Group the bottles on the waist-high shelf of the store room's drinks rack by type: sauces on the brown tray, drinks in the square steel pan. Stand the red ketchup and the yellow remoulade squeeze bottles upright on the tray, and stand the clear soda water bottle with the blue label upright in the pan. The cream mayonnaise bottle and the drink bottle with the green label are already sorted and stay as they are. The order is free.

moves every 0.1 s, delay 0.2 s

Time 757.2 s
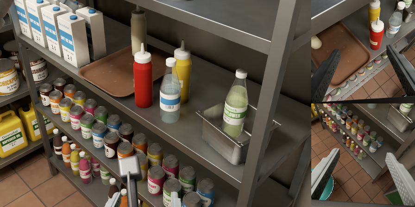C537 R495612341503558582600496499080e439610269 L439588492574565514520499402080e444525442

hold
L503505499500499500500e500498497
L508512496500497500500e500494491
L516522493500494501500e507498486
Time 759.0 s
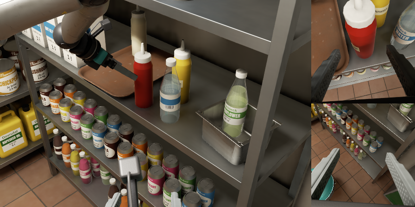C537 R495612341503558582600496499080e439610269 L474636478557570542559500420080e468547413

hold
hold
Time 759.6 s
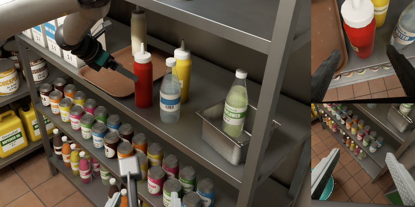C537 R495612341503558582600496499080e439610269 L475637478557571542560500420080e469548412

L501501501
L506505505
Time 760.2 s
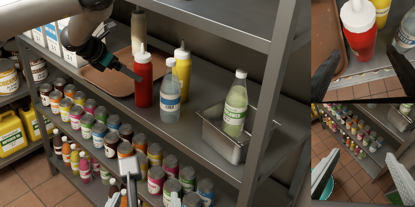C537 R495612341503558582600496499080e439610269 L480641482557571542559500420080e470552414

L520516514500500500497e504519504
L514511509e504518499
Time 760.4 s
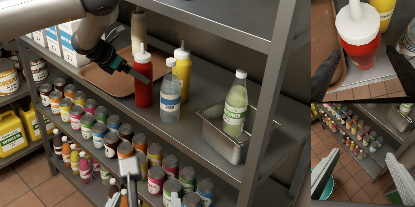C537 R495612341503558582600496499080e439610269 L484644486557571542559500420080e470553416

L510507506500500500497e503514497
L505504503e501508500
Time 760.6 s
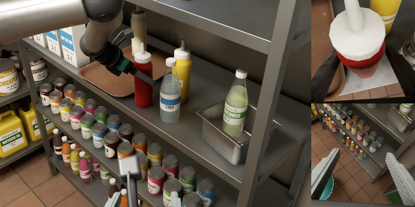C537 R495612341503558582600496499080e439610269 L488647489557571542559500420077e471557417

L501502501500500500497e500503501
hold
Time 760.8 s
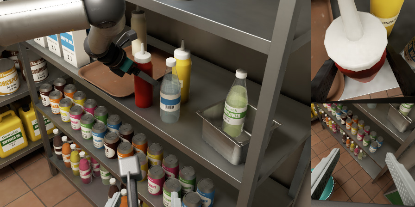C537 R495612341503558582600496499080e439610269 L490649490557571542559500420074e471560417

L500499500500500500497
hold
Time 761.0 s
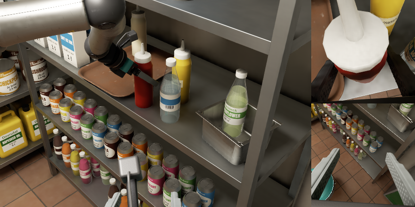C537 R495612341503558582600496499080e439610269 L490649490557571542559500420071e471561417

L500500500500500500497
hold
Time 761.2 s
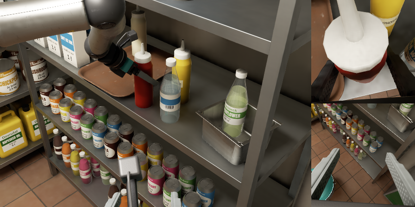C537 R495612341503558582600496499080e439610269 L490649490557571542559500420068e471561417

L500500500500500500497
hold
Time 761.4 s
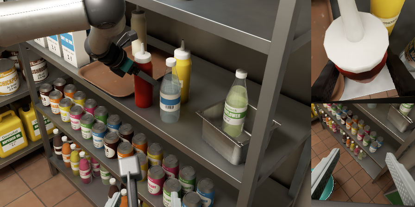C537 R495612341503558582600496499080e439610269 L490649490557571542560500420065e471561417

L501500499500500500497
hold
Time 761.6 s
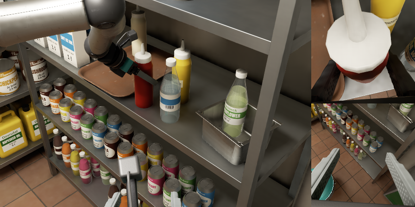C537 R495612341503558582600496499080e439610269 L490649490557571542560500420062e471561417

L501500499500500500497
hold
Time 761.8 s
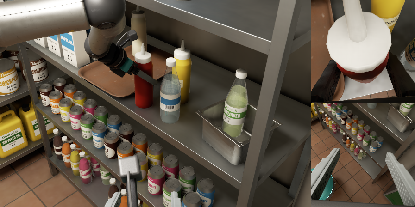C537 R495612341503558582600496499080e439610269 L490649490557571542560500420061e471561417

L500500500
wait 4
L500501499
hold
hold
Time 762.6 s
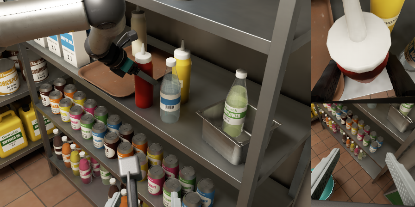C537 R495612341503558582600496499080e439610269 L490649490557571542560500420060e471561417

L500492500
L499483502
L495474509501499499500
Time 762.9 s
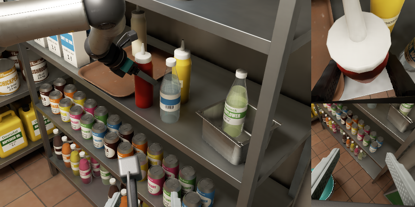C537 R495612341503558582600496499080e439610269 L490649490557571542560500420060e471561417

L488474516500497499500e494480511
L480479527500495500497e493484521
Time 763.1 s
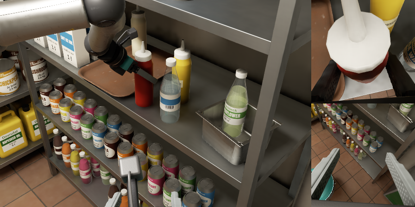C537 R495612341503558582600496499080e439610269 L490646490556571542559500420060e471559416

L473487536500494500500e493493529
L469496539500494500500e493502533
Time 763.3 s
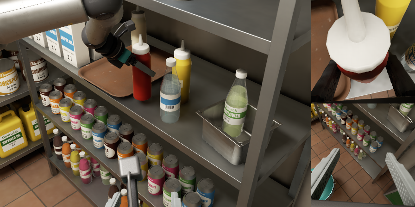C537 R495612341503558582600496499080e439610269 L487641493556571543561500421060e470555418

L467501540501494500500e491508537
L467504539501494500500e490511536
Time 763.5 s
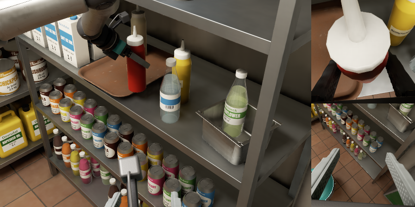C537 R495612341503558582600496499080e439610269 L480638502554571546565500424060e467553428

L467505540500494500500e488511536
L468505539500494500500e485511536
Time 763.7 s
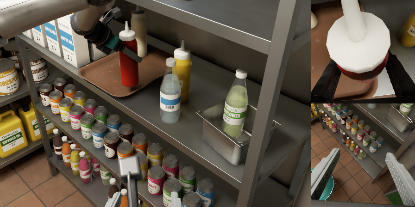C537 R495612341503558582600496499080e439610269 L474639508552571548568500426060e466554432

L468505539500494500500e483512535
L471505535501495500500e484510529
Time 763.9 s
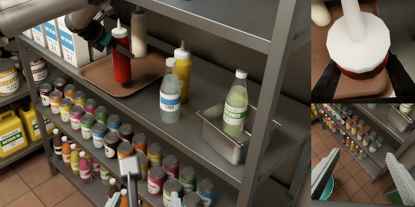C537 R495612341503558582600496499080e439610269 L466640519549571550572500430060e462558443

L475505529501496500500
L483503520500497500500
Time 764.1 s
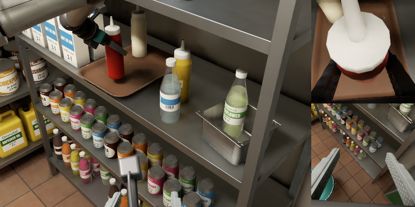C537 R495612341503558582600496499080e439610269 L459642527547571552574500433060e458561450

L489502513500498500500
L494500506
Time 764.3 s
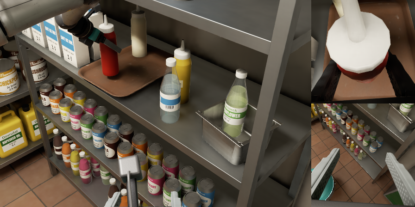C537 R495612341503558582600496499080e439610269 L454643533546571554576500435060e455562454

hold
hold
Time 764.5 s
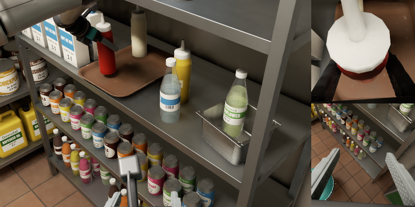C537 R495612341503558582600496499080e439610269 L452644535545571554577500436060e454563455

hold
hold
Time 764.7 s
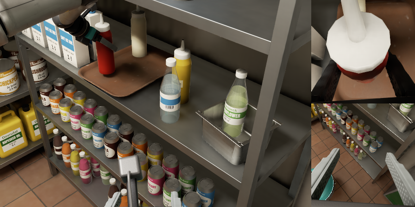C537 R495612341503558582600496499080e439610269 L451644536545571554577500436060e454563455

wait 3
L500504498
L500509498
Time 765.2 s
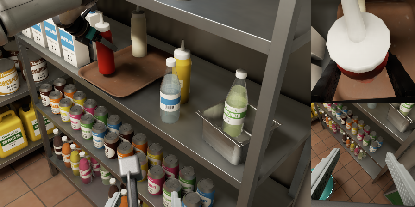C537 R495612341503558582600496499080e439610269 L452644535545571555577500436060e454563455

L500510499
L500507500
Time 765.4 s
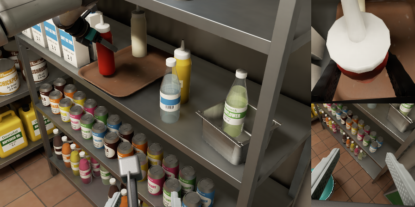C537 R495612341503558582600496499080e439610269 L452646535545571554577500436060e454565456

hold
L499500499
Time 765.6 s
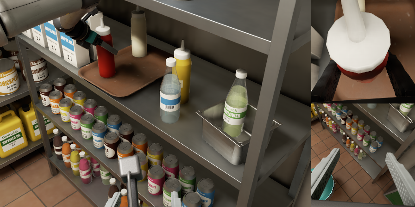C537 R495612341503558582600496499080e439610269 L452648535545571555577500436060e454566456

hold
hold
L500501500500499500513
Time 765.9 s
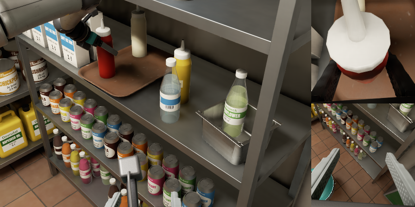C537 R495612341503558582600496499080e439610269 L452648535545570555577500436060e454566456

hold
hold
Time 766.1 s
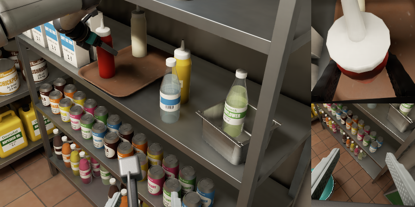C537 R495612341503558582600496499080e439610269 L452648535545570555577500436060e454566456

hold
L497497496
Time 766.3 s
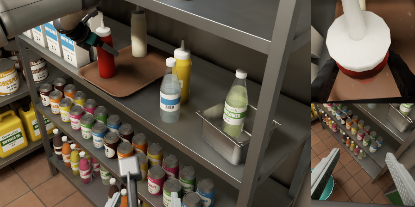C537 R495612341503558582600496499080e439610269 L452648535545570555577500437073e454566456

L492492490
L485486483
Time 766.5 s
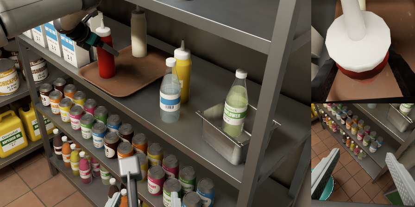C537 R495612341503558582600496499080e439610269 L451648535545570555577500437073e455566456

L479481476500501500500e503483493
L480480468500503499507e502482493
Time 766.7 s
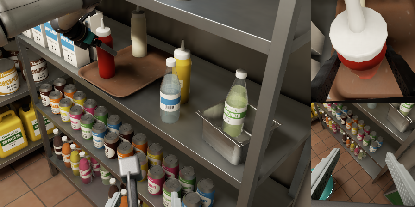C537 R495612341503558582600496499080e439610269 L448645531545570555577500437073e456564454

L489485462500507498500
L499493459500512497500
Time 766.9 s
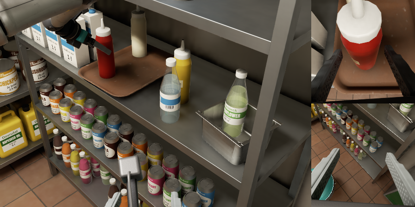C537 R495612341503558582600496499080e439610269 L444641524546570554576500435073e456560453

L511499457501516496500
L519503460501517495500e503502497
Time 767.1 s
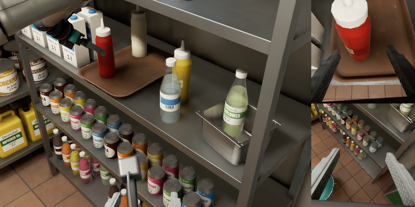C537 R495612341503558582600496499080e439610269 L444639515552569551571498429080e457559451

L524504464501518495500e502503498
L529504469501518495500
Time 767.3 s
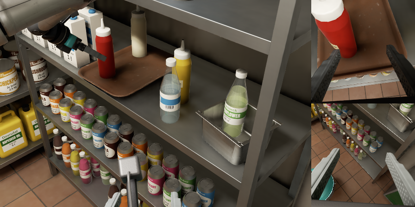C537 R495612341503558582600496499080e439610269 L448639507560566544561497421080e458559450

L532504473501519496500
L534504477501518496500
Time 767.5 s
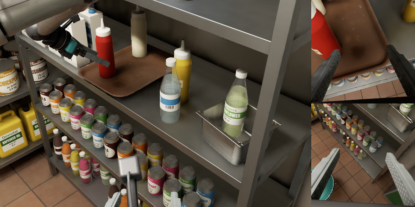C537 R495612341503558582600496499080e439610269 L452640501566564539553496415080e458560450

L535503478501518495500
L534502480501518495500
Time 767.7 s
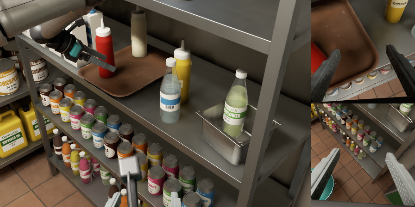C537 R495612341503558582600496499080e439610269 L460640496573562530541496409080e459561448

L533501481501518494500e502505498
L531500480501517493500
